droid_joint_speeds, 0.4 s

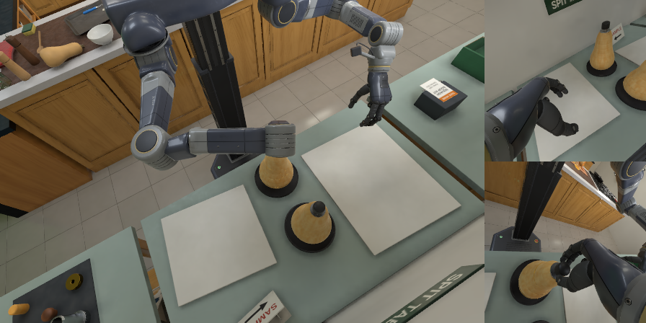R joints 15 84 -83 71 119 -95 -89, 417 -2 243, 0 0 -100, -84 54 0, 27, tips 15 25 125, 23 68 125, 6 67 126, -10 40 66, -21 39 59. L joints 91 70 -85 105 90 -61 5, 440 309 217, -7 -35 -93, -98 18 0, 70, tips 15 -5 124, 24 -89 125, 6 -89 125, -10 -40 66, -21 -39 60. Torso joints 637. Base. Camera 757 -198 866, -48 11 -87, 45 88 -14

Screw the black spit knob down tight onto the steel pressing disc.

[0.08, -0.03, 0.02, 0.07, -0.02, 0.10, 0.16, 0.89, 0.003, 0.030, -0.010, 0.000, -0.009, -0.004, -0.001, -0.012, -0.007, 0.000, 0.000, -0.007, 0.002, 0.000, -0.008, 0.00, 0.00, 0.00, 0.00, 0.00, 0.00, 0.00, 0.28, 0.000, 0.000, 0.000, 0.000, 0.000, 0.000, 0.000, 0.000, 0.000, 0.000, 0.000, 0.000, 0.000, 0.000, 0.000, 0.000, 0.000, 0.000, 0.000]
